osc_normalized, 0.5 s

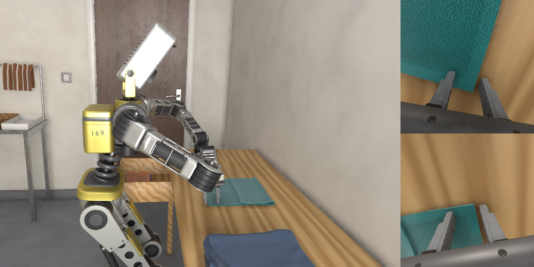R 378 -97 789, 12 -1 -99, -99 6 -12, 40. L 391 151 786, 12 0 -99, -99 5 -12, 40. Base. Camera 89 -1218 1363, 19 95 -24, 98 -19 5

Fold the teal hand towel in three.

[0.006, 0.001, -0.034, 0.000, 0.000, 0.000, 0.27, 0.003, -0.001, -0.018, 0.000, 0.000, 0.000, 0.28, 0.000, 0.000, 0.000]
